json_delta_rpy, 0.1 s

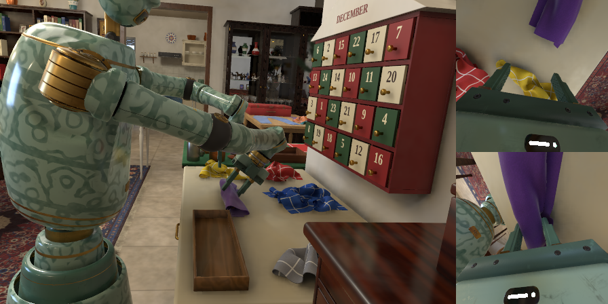R 479 63 777, -58 -1 -81, 81 1 -58, 39. L 504 243 818, 0 -1 -100, -100 1 0, 84. Base. Camera 342 -908 1118, 12 97 -21, 99 -11 6

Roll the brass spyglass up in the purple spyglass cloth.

{"right": {"grip": 0.26}}
